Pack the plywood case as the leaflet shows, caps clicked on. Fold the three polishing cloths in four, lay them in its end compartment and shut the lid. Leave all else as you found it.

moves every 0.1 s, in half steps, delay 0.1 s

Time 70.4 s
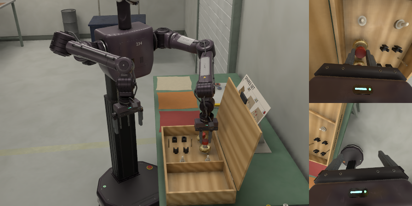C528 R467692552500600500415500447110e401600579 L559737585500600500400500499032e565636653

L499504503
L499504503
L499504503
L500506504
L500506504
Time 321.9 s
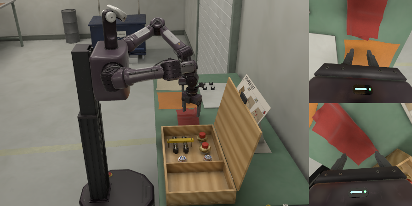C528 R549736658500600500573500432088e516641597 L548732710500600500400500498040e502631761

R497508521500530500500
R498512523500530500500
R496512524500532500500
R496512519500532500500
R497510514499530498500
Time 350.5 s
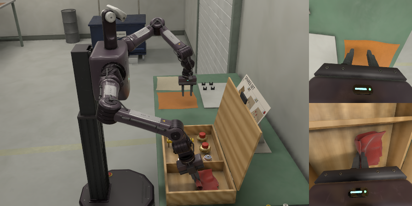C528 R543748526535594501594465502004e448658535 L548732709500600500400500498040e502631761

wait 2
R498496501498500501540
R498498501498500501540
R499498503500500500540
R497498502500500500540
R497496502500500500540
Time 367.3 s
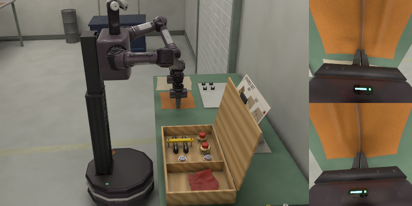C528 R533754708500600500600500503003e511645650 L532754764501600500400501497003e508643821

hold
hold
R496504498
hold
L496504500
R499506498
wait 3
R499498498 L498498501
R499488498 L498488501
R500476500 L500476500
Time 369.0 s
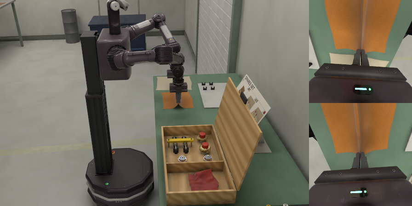C528 R533742708500600500600500503003e508640647 L532742765500600500400500497003e505638824

R483452499e488472496 L483452499e487472506
R478454499 L478452499e485472507
R474454500 L474454500e485476510
R474456500 L474458500
R488468500 L488468500
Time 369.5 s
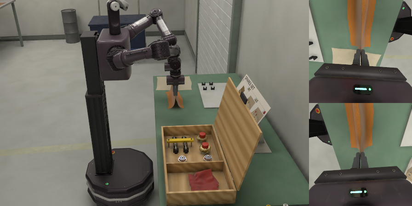C528 R528729708500600500600500503003e504632644 L527729764501600500400501498003e501630827

R504484500 L507484500
R523508499 L523508499
R535526499 L533526500
R536534501 L536534501
R536534501 L536534501
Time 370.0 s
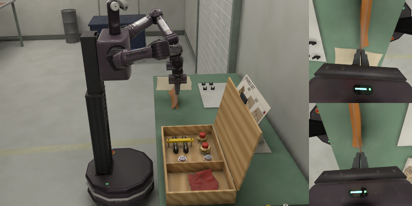C528 R533730708499600500600501503003e505632645 L532730764500600500400500498003e501630826

R533534500 L534534502
R533536500 L532534501
R533536500 L533536500
R533536500 L534536502500500500500e517518475
R535536499 L533536500
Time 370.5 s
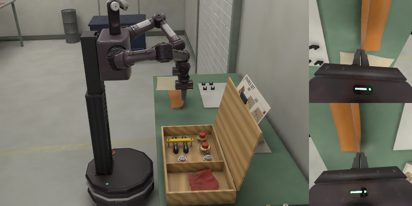C528 R543740708499600500600501503003e509638650 L542740765500600500400500498003e506636821

R535534499 L533534500
R532532501e515516531 L532532501
R529528501 L530530502
R524524501 L524526501
R519520500 L519520500
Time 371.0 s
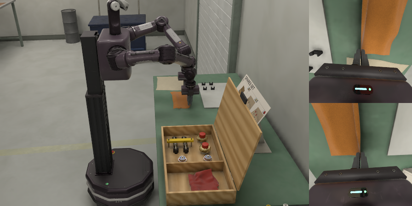C528 R553749709500600500600500503003e513643656 L552749765499600500400499498003e510642815

R514514500 L514512500
R509508499 L510508501
R504504500499500498500 L504504500
hold
hold
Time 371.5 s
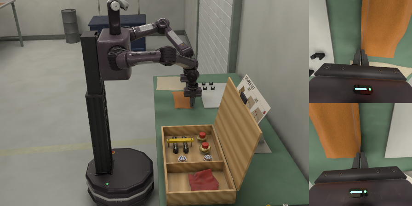C528 R556752709500600500600500503003e514646659 L555753765500600500400500498003e511645813

hold
R493490500 L494490502
R487482499 L488482500
R483472499 L483472499
R478462499 L478462499
R471454499 L472454501
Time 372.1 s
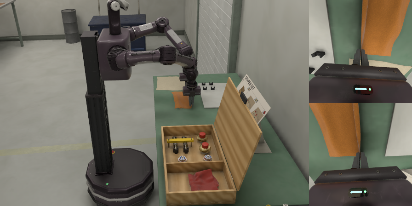C528 R554749709500600500600500503003e513644657 L553749765500600500400500498003e510642814

R467448500 L467448500e486468516
R465446501 L464446499e485466514
R462448500 L462448500e484468515
R461450499 L461450499e483474518
R460450500 L461450499
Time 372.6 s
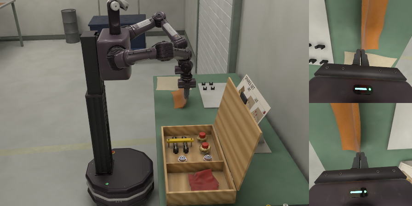C528 R546735709501600500600499503003e509636651 L544735765500600500400500498003e506633820

R457452499 L458452501
R457454499e483474485 L455454500
R458456501e484478486 L457456499
R460462500e485480488 L460462500
R464470499e484474494 L464470499
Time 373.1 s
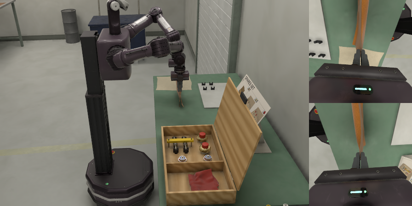C528 R535722708501600500600499503003e504629645 L533722765500600500400500498003e500627826

R469474500e483470499 L470474498
R477480501e487478499 L477480501
R483486499e494490499 L482486502
R490494499e499498498 L490494499
Re501500502
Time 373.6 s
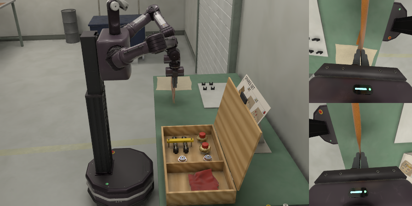C528 R527716708500600500600500503003e500623643 L526716765500600500400500498003e497624829

hold
hold
hold
hold
hold
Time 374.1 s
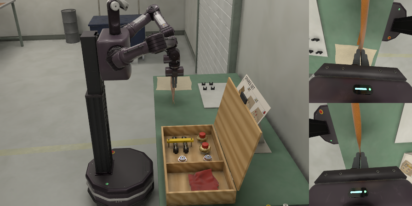C528 R527716708500600500600500503003e499623643 L526716764500600500400500498003e497624829

hold
hold
hold
hold
hold
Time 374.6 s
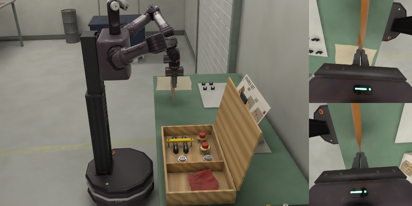C528 R527716708500600500600500503003e499623643 L526716764500600500400500498003e497624829

hold
hold
hold
hold
hold
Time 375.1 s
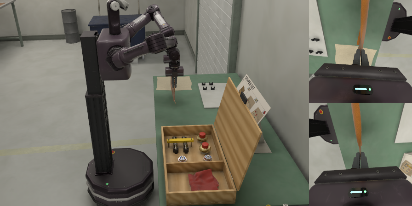C528 R527716708500600500600500503003e499623643 L526716764500600500400500498003e497624829

hold
hold
hold
hold
hold
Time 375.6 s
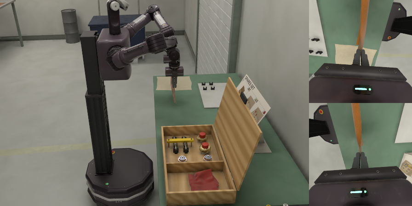C528 R527716708500600500600500503003e499623643 L526716764500600500400500498003e497624829

hold
R506498501 L506498501
R514498500 L514498500
R524500501 L526500500
R533502500 L535502499
